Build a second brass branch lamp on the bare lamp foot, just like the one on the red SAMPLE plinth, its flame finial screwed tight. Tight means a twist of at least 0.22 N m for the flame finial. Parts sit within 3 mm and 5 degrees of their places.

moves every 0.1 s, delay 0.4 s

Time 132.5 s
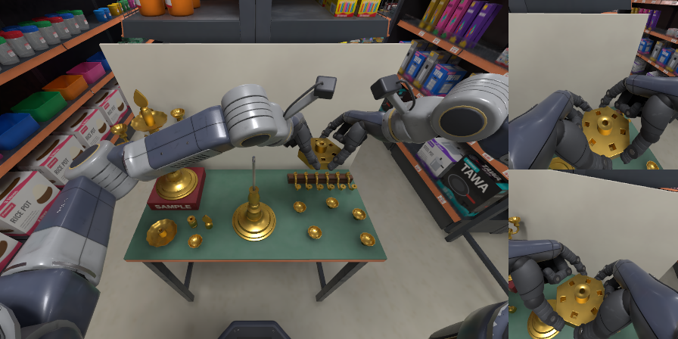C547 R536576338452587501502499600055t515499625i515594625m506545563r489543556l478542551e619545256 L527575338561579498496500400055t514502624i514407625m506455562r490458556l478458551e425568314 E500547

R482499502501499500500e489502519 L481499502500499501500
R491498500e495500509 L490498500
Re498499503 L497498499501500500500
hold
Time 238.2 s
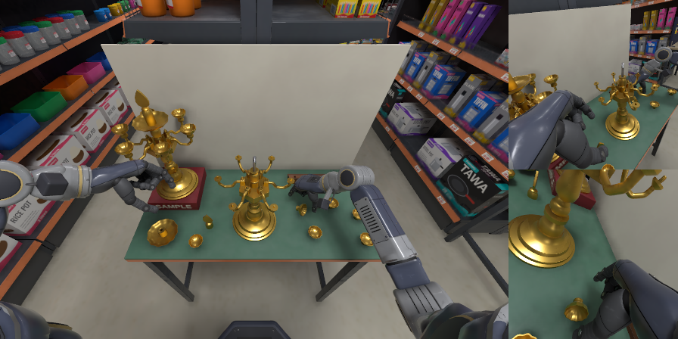C547 R539649353500600502424498565056t515497624i515593627m506544575r491540566l479539560e582620265 L443593319552585493459518411032t515486624i515421625m506457574r490460566l479461559e376592238 E500547

R501498499505472501500t500511500i500489500
R501499498506472500500t500501500i500498500m500500499
R500499499506472501500t500505499i500494499m500500497r499500498l500500498
R500499499506472501500t500502500i500497500m500500499r499500500l501500500
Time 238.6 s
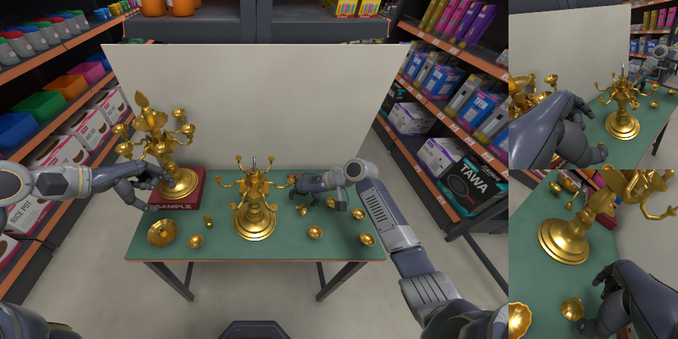C547 R539649352498599510405495532036t515511624i515582625m506544575r491540566l479539560e585616269 L443593319552585493459518411032t515486624i515421625m506457574r490460566l479461559e376592238 E500547

R501499499506473500500t500503500m500500501l501500500
R501500499506473500500t500502500i500498500m500500501r500500501l500500501
R500500499506472500500t500507499i500493499m500500499r500500498l500500499
R500500499505472500500t500502500i500498500m500500501r501500500l500499500
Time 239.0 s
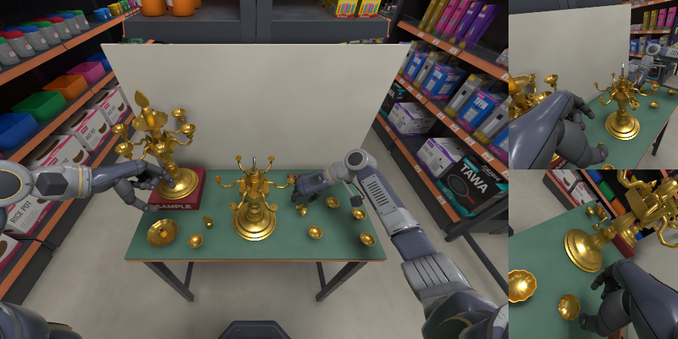C547 R539648353491598516401493489025t515518624i515574625m506544573r490540565l479539559e587610277 L443593319552585493459518411032t515486624i515421625m506457574r490460566l479461559e376592238 E500547

R500500499505473500500t500499500i500502500m500500501r500500501l501500500e495482521
R501499499505476501500l500500501
R501499499504481501500
R500503499503487500500
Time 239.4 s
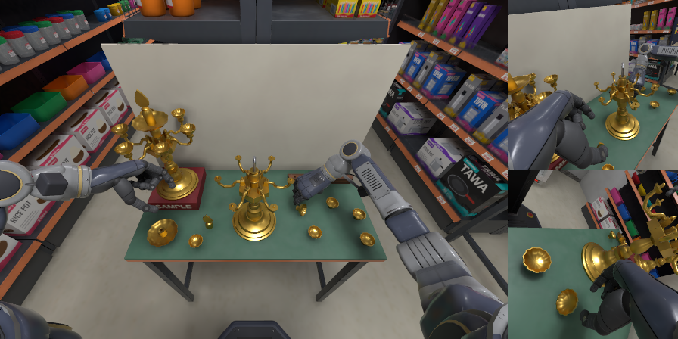C547 R539648352483597520414496449018t515523624i515569625m506543573r490540565l479539559e586605285 L443593319552585493459518411032t515486624i515421625m506457574r490460566l479461559e376592238 E500547

R500509499
R501510499500498500500
R501505499500499500500
hold
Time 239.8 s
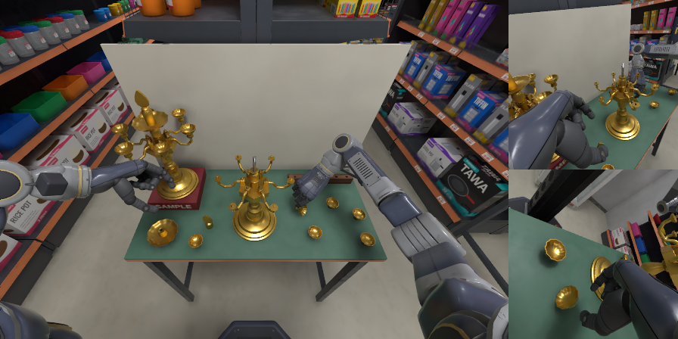C547 R538648352476595519436499424022t515521624i515572625m506543574r490540566l478539560e583599292 L443593319552585493459518411032t515486624i515421625m506457574r490460566l479461559e376592238 E500547

hold
R500499499
hold
hold
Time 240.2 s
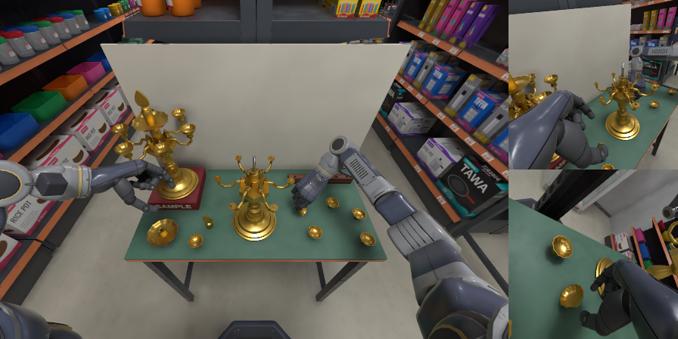C547 R539651352475595519439500421022t515521624i515572625m506543574r490540566l478539560e582599293 L443593319552585493459518411032t515486624i515421625m506457574r490460566l479461559e376592238 E500547

R501510498502502501500t500505500i500497500
R502520497503504503500
R502522498
R502517499t500504500i500497500
R500510499
Rt500503500i500497500
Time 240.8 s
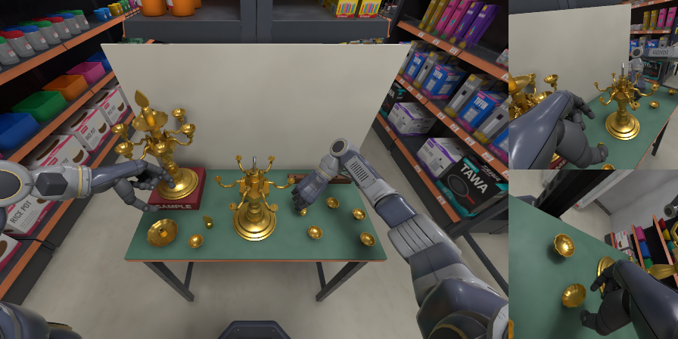C547 R539654352475594521437501422019t515523624i516571625m506543574r490540566l478539560e582600292 L443593319552585493459518411032t515486624i515421625m506457574r490460566l479461559e376592238 E500547

Rt500503500i500497500
Rt500503500i500497500
Rt500503500i500496500
Rt500503500
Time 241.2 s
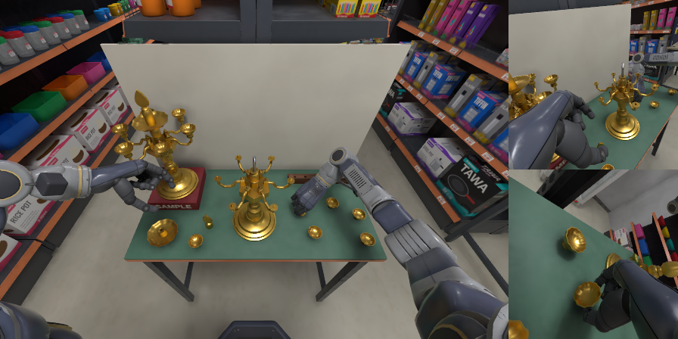C547 R539661352474594522436500423013t515528624i516568625m506543574r490540566l478539560e581603290 L443593319552585493459518411032t515486624i515421625m506457574r490460566l479461559e376592238 E500547

Rt500503500i500496500
Rt500501500i500499500
Rt500505498i500494498m500500498r500500498l501500498
Rt500506498i500493498m500500497r500500497l501500497
